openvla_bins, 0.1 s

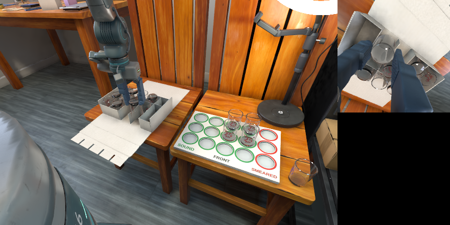R -150 -44 672, 7 78 62, -98 -6 18, 41. Base. Camera 901, -7 -78 -62

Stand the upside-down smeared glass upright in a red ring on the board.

125 122 120 130 115 111 107 128 128 128
